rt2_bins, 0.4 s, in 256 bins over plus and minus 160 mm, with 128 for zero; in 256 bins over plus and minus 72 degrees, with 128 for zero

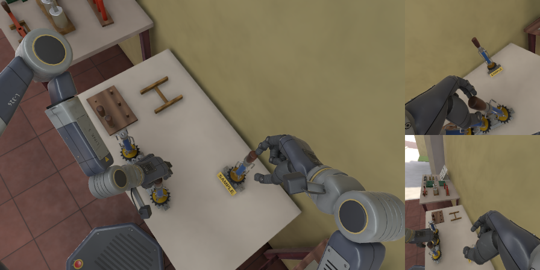R 476 -212 1392, -21 37 -90, 87 49 0, 24, tips 15 20 124, 15 74 125, 7 43 74, -10 40 66, -22 39 60. L 377 -7 1061, -1 0 -100, -96 26 1, 38, tips 15 -20 124, 24 -73 126, 7 -73 125, -10 -40 66, -22 -39 60. Base. Camera 232 -172 1946, 37 15 -92, 59 -80 10

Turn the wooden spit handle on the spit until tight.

0 128 127 128 128 128 128 192 128 128 128 128 128 128 128 128 128 128 128 128 128 128 128 128 128 128 128 128 146 155 128 128 128 128 128 128 128 128 128 128 128 128 128 128 128 128 128 128
